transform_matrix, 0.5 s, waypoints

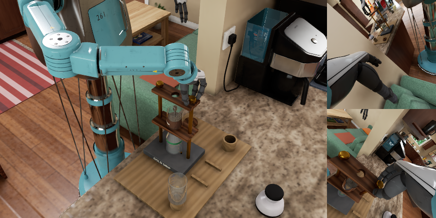R 532 -202 329, 0 0 -100, 24 97 0, 29, tips 15 25 124, 21 69 126, 4 69 125. L 200 509 244, 0 0 -100, -64 77 0, 96, tips 15 12 123, 21 -106 124, 4 -106 125. Base. Camera 772 -912 938, -32 68 -66, 91 42 -1
right matrix: -0.970 0.244 -0.005 0.532 0.244 0.970 0.000 -0.202 0.005 -0.001 -1.000 0.329; gripper: 0.029; thumb: 0.015 0.025 0.124; index: 0.021 0.069 0.126; middle: 0.004 0.069 0.125
left matrix: -0.766 -0.642 -0.002 0.200 -0.642 0.766 0.002 0.509 0.000 0.003 -1.000 0.244; gripper: 0.096; thumb: 0.015 0.012 0.123; index: 0.021 -0.106 0.124; middle: 0.004 -0.106 0.125
base: 0.000 0.000 0.000

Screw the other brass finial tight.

right matrix: -0.988 -0.154 -0.003 0.532 -0.154 0.988 -0.004 -0.202 0.003 -0.004 -1.000 0.329
left matrix: -0.767 -0.642 -0.002 0.200 -0.642 0.767 0.001 0.510 0.001 0.002 -1.000 0.244
